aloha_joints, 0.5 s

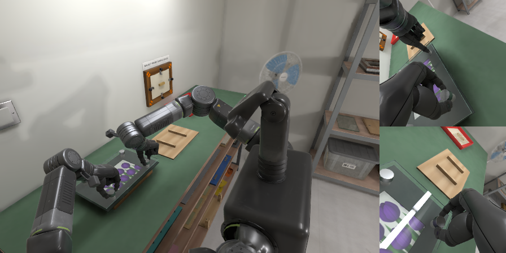R joints 121 7 -112 79 95 -107 143, 535 -87 78, 0 0 -100, 17 -99 0, 13, tips 13 27 124, 15 65 126, 7 45 63, -10 43 56, -22 42 51. L joints 99 37 -81 80 119 -77 -53, 534 113 78, 0 -1 -100, 9 100 -1, 12, tips 15 -27 124, 15 -65 126, 7 -45 63, -10 -43 56, -22 -42 51. Torso joints 199. Base. Camera 43 441 652, 41 -76 -50, -88 -48 1
[1.735, 0.645, -1.410, 1.393, 2.075, -1.342, -0.927, 0.13, 0.015, -0.027, 0.124, 0.015, -0.065, 0.126, 0.007, -0.045, 0.063, -0.010, -0.043, 0.056, -0.022, -0.042, 0.051, 2.116, 0.127, -1.961, 1.379, 1.663, -1.873, 2.503, 0.13, 0.013, 0.027, 0.124, 0.015, 0.065, 0.126, 0.007, 0.045, 0.063, -0.010, 0.043, 0.056, -0.022, 0.042, 0.051, 0.199, 0.000, 0.000, 0.000]

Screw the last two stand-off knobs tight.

[1.849, 0.774, -1.558, 1.681, 1.807, -1.032, -0.222, 0.20, 0.015, -0.023, 0.124, 0.015, -0.071, 0.125, 0.006, -0.044, 0.069, -0.010, -0.040, 0.061, -0.022, -0.039, 0.054, 2.198, 0.259, -1.985, 1.658, 1.479, -1.623, 2.145, 0.20, 0.014, 0.023, 0.124, 0.015, 0.072, 0.125, 0.007, 0.044, 0.069, -0.010, 0.041, 0.061, -0.021, 0.039, 0.055, 0.197, 0.000, 0.000, 0.000]
